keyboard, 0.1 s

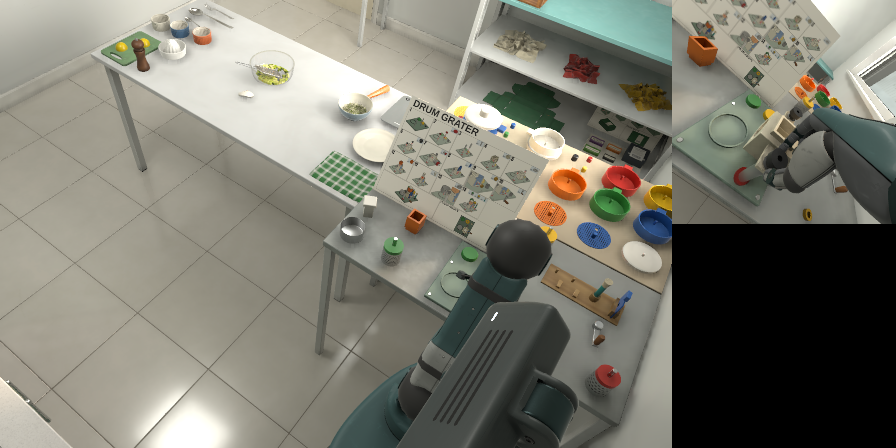R 501 1151 716, 0 100 0, 59 0 81, 20, tips 17 20 124, 15 67 125, 6 44 74. Base. Camera 2150, 6 78 63, 100 -7 0

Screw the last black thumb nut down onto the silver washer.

> thumb -7 2 0 index 7 -2 0
